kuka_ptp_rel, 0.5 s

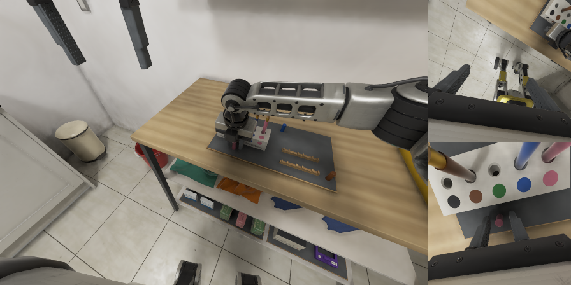R joints 88 11 -99 84 -103 80 -89, 485 -1 34, 20 -5 -98, -27 -96 0, 36. L joints 140 50 -104 104 -53 106 -124, 354 220 339, 0 0 -100, 0 -100 0, 110. Torso joints 407. Base. Camera 119 12 421, 68 11 -73, 16 -99 0

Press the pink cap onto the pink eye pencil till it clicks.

R: PTP_REL {A1 1.01, A2 0.16, A3 0.56, A4 0.45, A5 0.79, A6 1.06, A7 -0.09}
R: GRIP(0.0)
